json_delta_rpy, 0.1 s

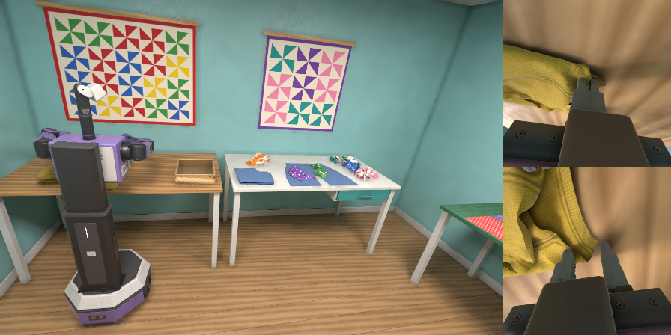R 601 -17 20, -5 0 -100, 100 1 -5, 37. L 579 100 29, -8 -40 -91, 100 -3 -8, 3. Base. Camera -1407 -675 881, 90 -17 -39, -15 -98 9

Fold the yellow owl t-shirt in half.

{"right": {"position": {"x": 0.1, "y": 0.0, "z": -1.6}}, "left": {"grip": 0.05}}
